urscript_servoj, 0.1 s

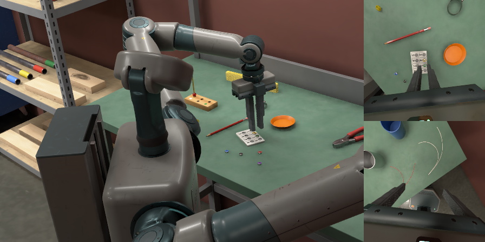R joints 112 4 -92 83 -68 92 -101, 565 88 179, 0 0 -100, 0 -100 0, 128. L joints 50 114 -55 124 101 -79 -51, 298 599 48, 0 0 -100, 90 43 0, 18. Torso joints 578. Camera 211 -1080 992, -8 88 -47, 99 2 -11
servoj([1.9560, 0.0744, -1.6039, 1.4515, -1.1894, 1.6118, -1.7628]) # right
rq_move(0) # right
servoj([0.8715, 1.9962, -0.9668, 2.1586, 1.7703, -1.3817, -0.8932]) # left
rq_move(219) # left
set_torso([0.578])

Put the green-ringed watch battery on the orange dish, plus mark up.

servoj([0.8736, 1.9927, -0.9891, 2.1606, 1.7570, -1.3647, -0.9726]) # left
